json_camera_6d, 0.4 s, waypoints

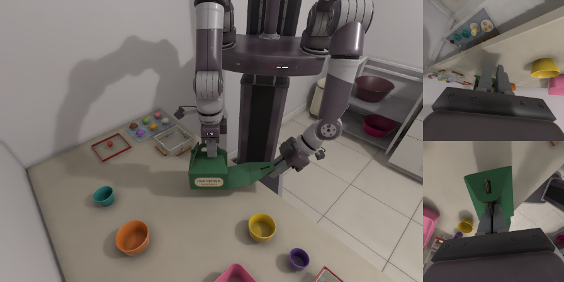R 2 32 715, 4 76 64, 3 -64 76, 8. L 201 100 766, -57 62 54, -1 65 -76, 14. Base. Camera 666, -4 -76 -65
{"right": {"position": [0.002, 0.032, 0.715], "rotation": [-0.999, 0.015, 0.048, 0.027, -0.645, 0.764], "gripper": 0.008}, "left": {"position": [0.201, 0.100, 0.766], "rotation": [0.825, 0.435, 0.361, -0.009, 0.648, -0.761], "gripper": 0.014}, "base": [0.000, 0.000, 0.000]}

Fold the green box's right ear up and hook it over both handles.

{"right": {"position": [0.003, 0.066, 0.745], "rotation": [-0.999, 0.016, 0.047, 0.026, -0.645, 0.763], "gripper": 0.004}, "left": {"position": [0.137, 0.078, 0.749], "rotation": [0.803, 0.459, 0.380, -0.014, 0.651, -0.759], "gripper": 0.014}, "base": [0.000, 0.000, 0.000]}
